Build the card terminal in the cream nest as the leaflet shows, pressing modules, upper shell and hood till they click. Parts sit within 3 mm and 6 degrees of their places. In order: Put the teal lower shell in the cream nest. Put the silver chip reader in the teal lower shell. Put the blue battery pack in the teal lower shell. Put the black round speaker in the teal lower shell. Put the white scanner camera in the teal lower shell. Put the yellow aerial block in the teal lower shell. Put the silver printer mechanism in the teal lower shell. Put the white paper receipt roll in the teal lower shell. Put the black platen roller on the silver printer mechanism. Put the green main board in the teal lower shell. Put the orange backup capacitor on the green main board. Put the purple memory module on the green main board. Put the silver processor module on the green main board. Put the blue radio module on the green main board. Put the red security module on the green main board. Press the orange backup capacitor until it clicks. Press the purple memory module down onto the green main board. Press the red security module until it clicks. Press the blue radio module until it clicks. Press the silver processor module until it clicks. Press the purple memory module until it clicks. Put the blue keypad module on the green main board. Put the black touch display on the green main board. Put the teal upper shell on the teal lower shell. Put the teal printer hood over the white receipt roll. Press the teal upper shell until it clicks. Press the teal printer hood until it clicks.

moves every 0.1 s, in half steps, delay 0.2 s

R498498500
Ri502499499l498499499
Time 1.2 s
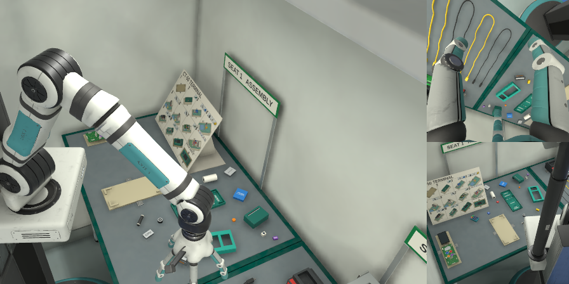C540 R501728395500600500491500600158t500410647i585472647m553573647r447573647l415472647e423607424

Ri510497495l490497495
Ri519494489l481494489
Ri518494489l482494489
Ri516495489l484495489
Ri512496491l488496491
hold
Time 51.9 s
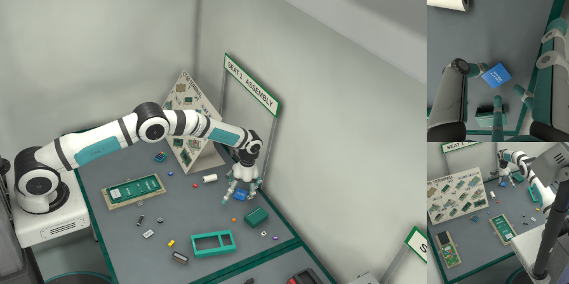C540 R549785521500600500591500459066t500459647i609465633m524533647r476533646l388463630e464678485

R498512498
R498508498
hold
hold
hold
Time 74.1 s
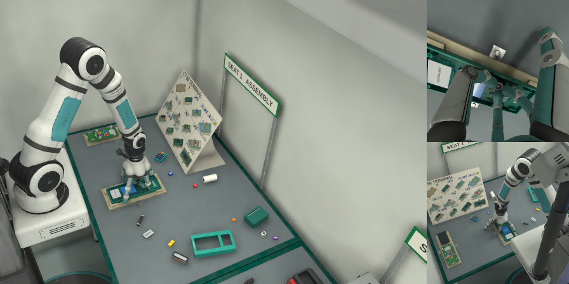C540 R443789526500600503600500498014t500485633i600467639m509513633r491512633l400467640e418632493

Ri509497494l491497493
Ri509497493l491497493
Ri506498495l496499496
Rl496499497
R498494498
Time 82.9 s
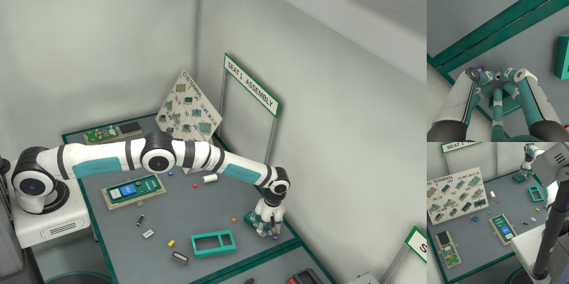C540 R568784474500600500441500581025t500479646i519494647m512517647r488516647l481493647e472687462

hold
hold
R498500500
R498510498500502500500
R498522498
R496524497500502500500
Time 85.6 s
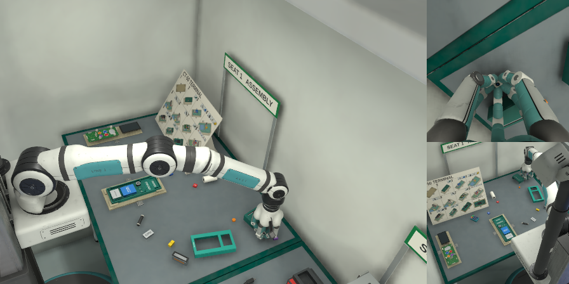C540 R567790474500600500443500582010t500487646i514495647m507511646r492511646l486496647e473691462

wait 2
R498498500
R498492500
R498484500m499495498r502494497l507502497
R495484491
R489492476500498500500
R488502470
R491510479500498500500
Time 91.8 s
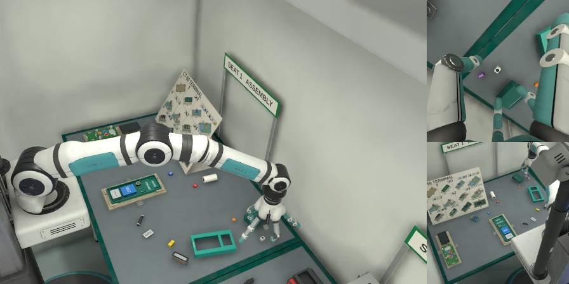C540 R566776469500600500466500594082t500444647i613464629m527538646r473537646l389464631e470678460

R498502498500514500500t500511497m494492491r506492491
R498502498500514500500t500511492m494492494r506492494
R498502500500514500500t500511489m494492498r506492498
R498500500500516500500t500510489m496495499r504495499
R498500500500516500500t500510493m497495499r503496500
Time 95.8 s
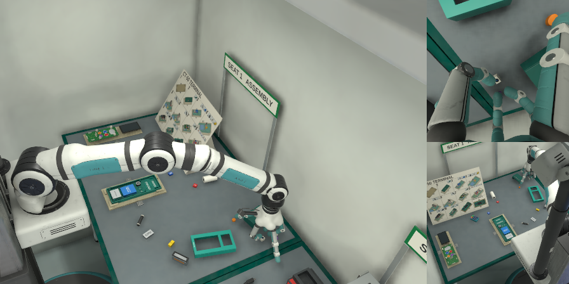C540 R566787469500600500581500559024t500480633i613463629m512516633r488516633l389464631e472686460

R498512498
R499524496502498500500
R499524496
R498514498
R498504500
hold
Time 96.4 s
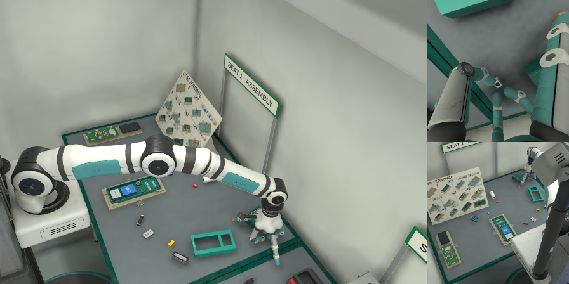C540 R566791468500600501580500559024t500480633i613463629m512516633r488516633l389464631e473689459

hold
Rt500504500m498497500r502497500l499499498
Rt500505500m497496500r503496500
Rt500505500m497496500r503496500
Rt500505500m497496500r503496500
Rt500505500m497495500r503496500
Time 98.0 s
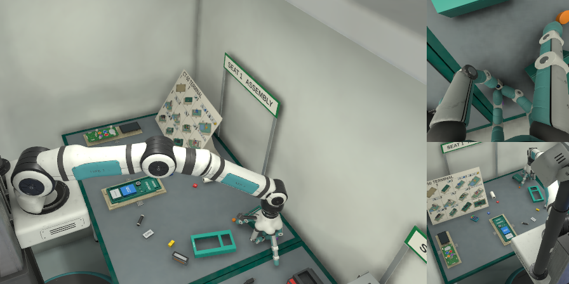C540 R566792468500600501580500560013t500485633i606466636m509512633r492511632l396466636e473689459

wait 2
R498498500
R498494500
R498486500
R492472503
R483458506
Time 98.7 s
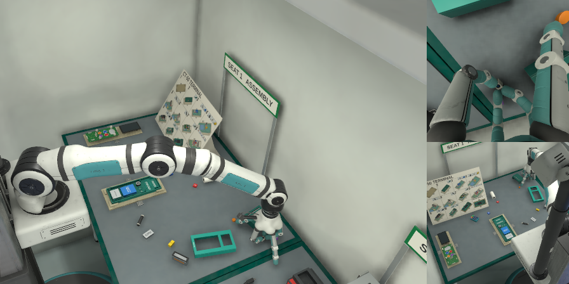C540 R566791468500600501580500560013t500486633i606466635m508512633r492511633l400467639e473689459

R462454515
R436458528500502500500
R416468537500504500500
R405480544500504502500
R401490544500504502500
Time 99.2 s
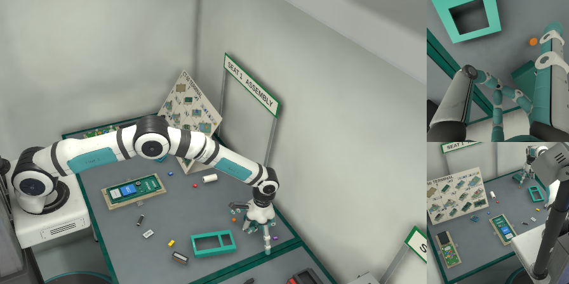C540 R556781473501600501581499559013t500486633i606466635m508512633r492511633l400467639e468672461

R399496545
R399498545500504502500
R399498545
R400498543500504500500
R400496543
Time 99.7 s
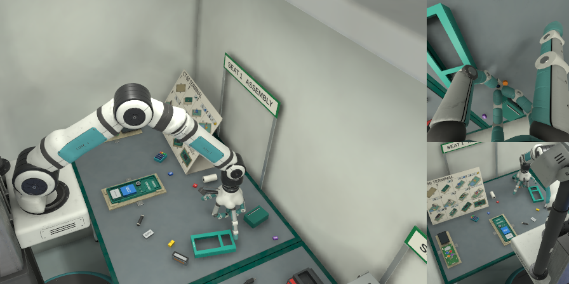C540 R529780485500600500583500556013t500486633i606466635m508512633r492511633l400467639e455651467

R400496543500504502500i499500500m499496497l501500501
R399498545
R401498546502504502500
R401496544502504500500i496501503
R400496541500504500500
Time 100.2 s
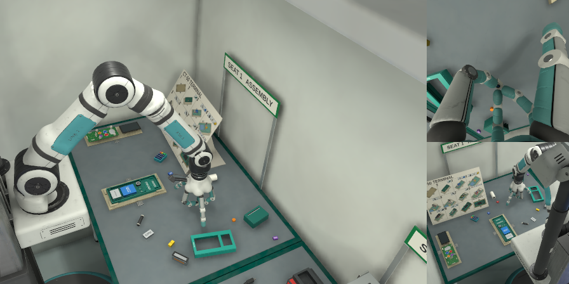C540 R501780498500600500585500553012t500486633i605466636m509512633r492511633l400467639e442639473

R400496543i496501503m499497498r500499500
R401498544500502502500l499500499
R401498544502504502500
R401498544i500500499
R402498542500504500500r501499499
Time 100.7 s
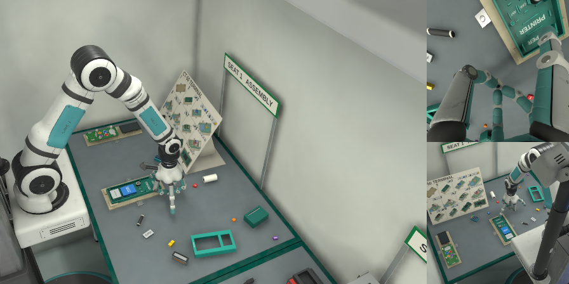C540 R473779510500600499587500550012t500486633i601467639m509512633r491511633l400467639e429631479

R410502541i500500499
R423506534502502502500i500500501l500500501
R442510525502502502500
R462512513
R481512506i499500500l500500499
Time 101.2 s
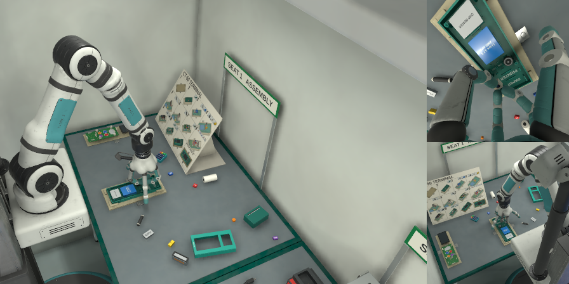C540 R451780520501600500588500548012t500486632i601467638m509512633r491511633l399467639e417628485

Ri501500499l498499498
R498500498i501500499l499500499
Ri499500500l501500501
hold
hold
hold
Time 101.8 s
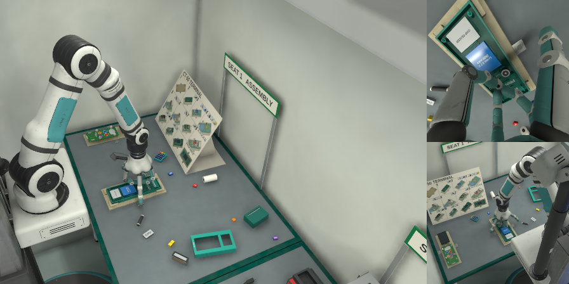C540 R446782522500600500588500547012t500486632i600468639m509512633r491511633l399467638e416629487

hold
R501500496i501500500r502499498l499500499
hold
R500498498
Rm498498498l501500500
hold
R498502498500502498500
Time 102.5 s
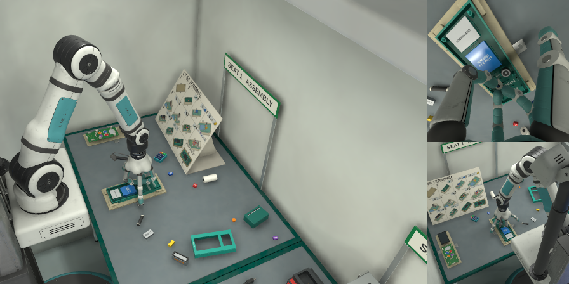C540 R446782522500600500588500547013t500486633i600468639m509512633r492511633l400467639e416629487

R499508496
R499514496
R500516498
R500516498
R498516498
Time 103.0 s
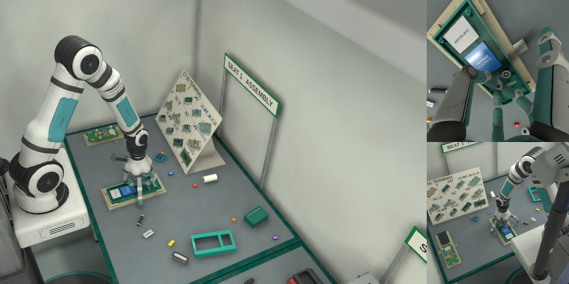C540 R446784522501600500589500546013t500486633i600468639m509512633r492511633l401467639e417630489

R498512498
R500506498
R500502498
hold
hold
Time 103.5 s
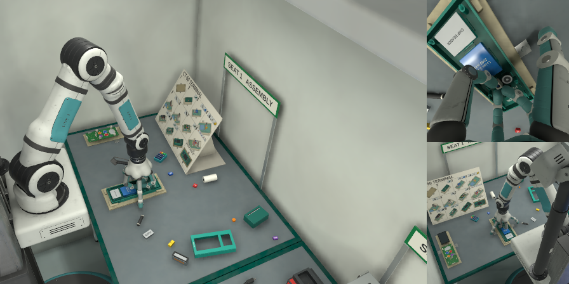C540 R446788522501600500589499547013t500486633i600468639m509512633r492511633l401467639e419632491

Rt500502499m498499499r501498499
Rt500501499m499499499r500499499
Rt500499500m501500500r500501500
Rm501501500
Rt500499500r499501500
Rt500497500i505498496m502503500r497503500l494498496
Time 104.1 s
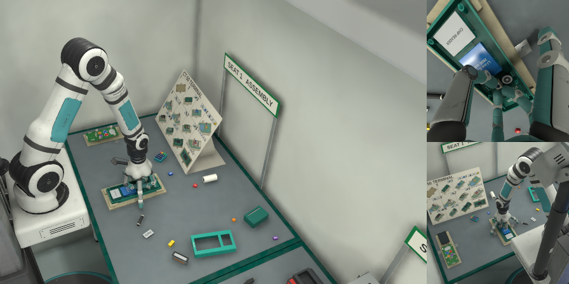C540 R446789522501600500589499547013t500486633i600468639m509512633r492511633l401467639e419632491

Rt500497500i509497493l491497494
Ri510497492m501502500l490497492
Ri508498494l492498494
Ri505498496l495499496
Rl497499497
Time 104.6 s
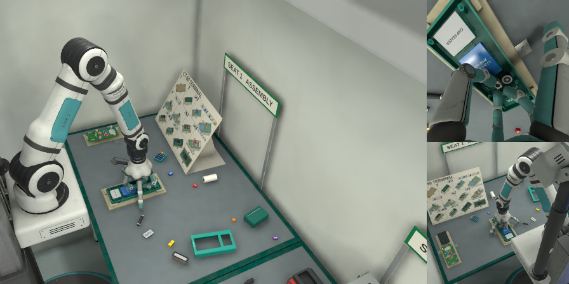C540 R446788522501600500589499547020t500482633i607465634m511514633r489514633l393465634e419632491

R498490498
R501478496i501500499l498499498
R508468483502486500500
R519464464502468500500
R530472443500452500500
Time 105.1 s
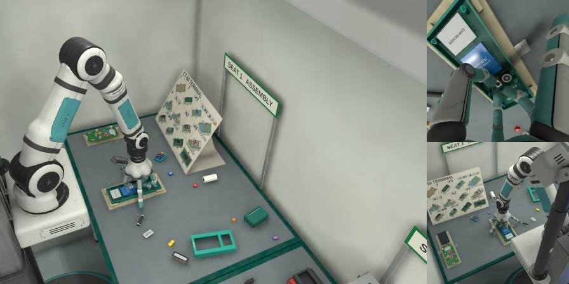C540 R446787522501600500588499547020t500482633i612463630m511515633r489515633l391464633e418631490

R537486430500438500500l499500499
R540496423500430500500
R542500423498426500500
R542502423498426500500
R540502423498428498500
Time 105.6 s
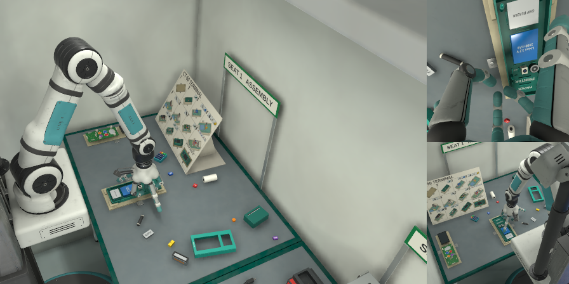C540 R455781507500600501557499582020t500482633i611464631m511515633r489515633l388464630e420627479

R541504421500428498500
R543504421500426500500
R543504421498426500500
R543504421498426498500
R543504421498424498500
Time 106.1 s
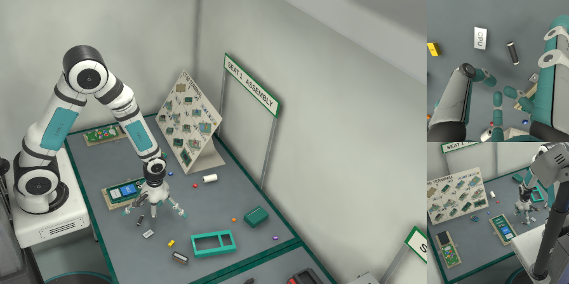C540 R467782486499600501491499600020t500482633i611464631m511515633r489515633l389464631e427627469

R543506421498426498500
R540508429498432500500
R532512440498444500500
R524512455500458498500
R512514473500474498500
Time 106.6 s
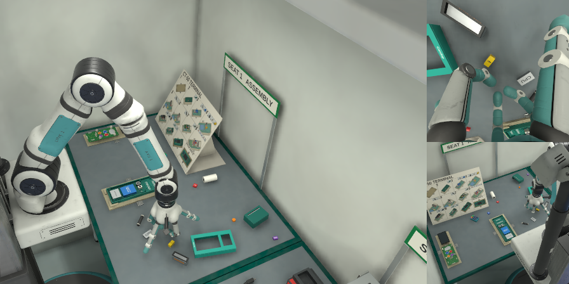C540 R479784465499600501429499571020t500482633i611464631m511515633r489515633l389464631e434630458

R504512486498486500500
R501506494
hold
hold
hold
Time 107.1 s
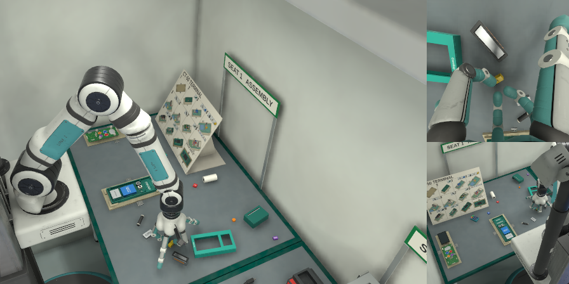C540 R482787458499600500415499553020t500482633i611464631m511515633r489515633l389464631e439633455

hold
hold
R498498502
hold
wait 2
R498512498502502498500
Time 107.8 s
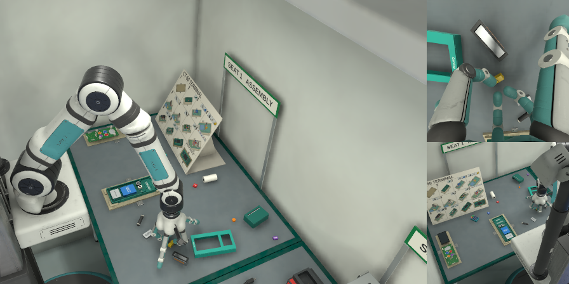C540 R482787459500600500415500553020t500482633i611464631m511515633r489515633l389464631e439633455

R498522498
R498522498500502500500
R498514498
R498506500
hold
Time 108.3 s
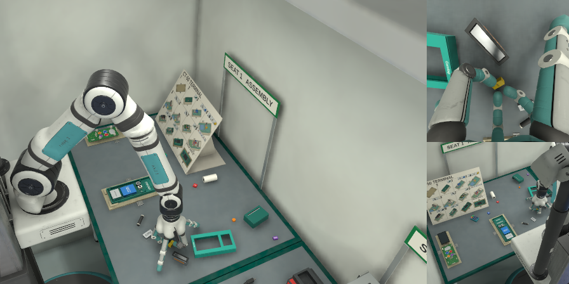C540 R482791459500600501416500554020t500482633i611464631m511515633r489515633l389464631e442635455

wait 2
Rt500503500m498497500r502497500
Rt500505500m497496500r503496500
Rt500505500m497496500r503496500
Rt500505500m497496500r503496500
Rt500503500m497496500r503496500
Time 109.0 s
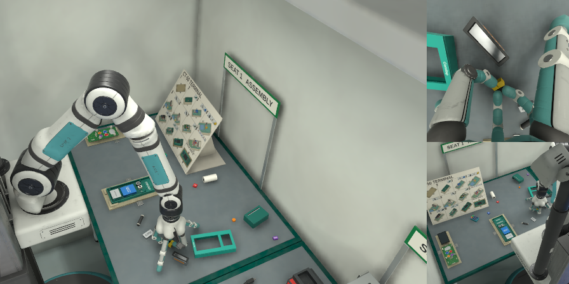C540 R482792459500600500416500554014t500486633i611464631m509512633r491512633l389464631e442636456

Rt500502498i501500499m499498498r501498498l499500499
Ri498500502r501498497l502500501
Ri497501503l503501503
Ri496501503l503501503
hold
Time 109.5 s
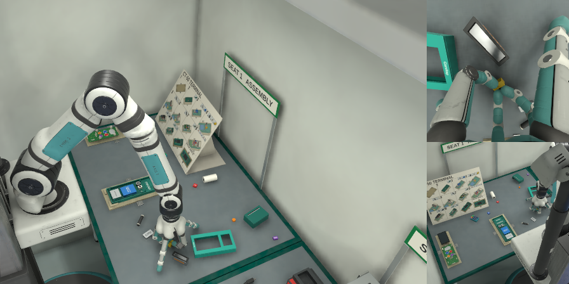C540 R482792459500600500416500554011t500487632i610464632m508511633r492511633l391465633e442636456

hold
Ri501500500l501500501
hold
hold
Ri500500499m500497498r500497498
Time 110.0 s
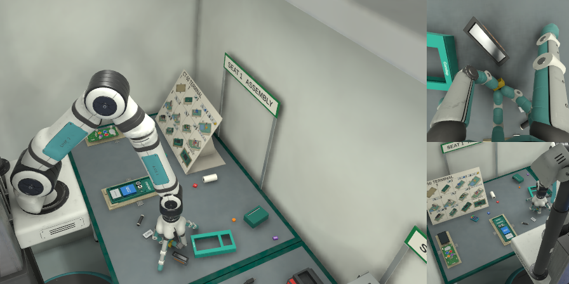C540 R482792459500600500416500554011t500487632i604466637m508511633r492511633l394465635e442636456

Ri498501501
Ri496501503
R498498498i496501503
R498494498
R498490500
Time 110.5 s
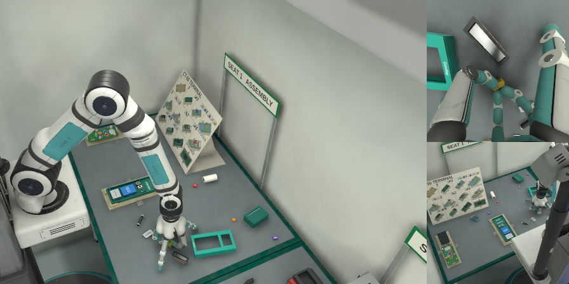C540 R482792459500600500416500554011t500487632i603467638m508511632r492511633l395466636e442636456

R496484503
R492480511
R489488521500498500500
R484502530
R484512528500498500500
